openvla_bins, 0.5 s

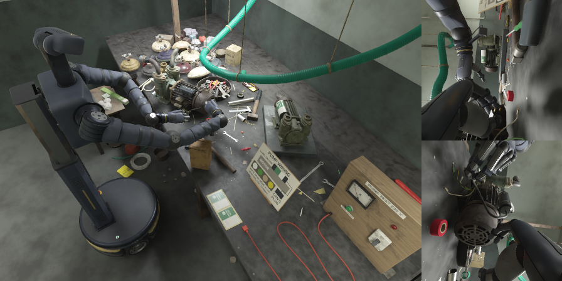R 27 -200 1604, 34 -29 89, -84 -52 15, 56, tips 15 11 124, 24 82 125, 6 82 125, -10 40 66, -21 39 59. L -144 -132 1629, 51 -12 85, -86 1 51, 8, tips 18 -32 124, 24 -56 126, 5 -54 124, -10 -42 56, -22 -42 51. Base. Camera 1932, 0 -68 -73

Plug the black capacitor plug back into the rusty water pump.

128 128 128 128 128 128 150 128 128 128 128 128 128 128 128 128 128 128 128 128 128 128 146 147 136 76 167 154 0 127 128 128 128 128 128 128 127 129 128 128 128 128 128 128 128 128 128
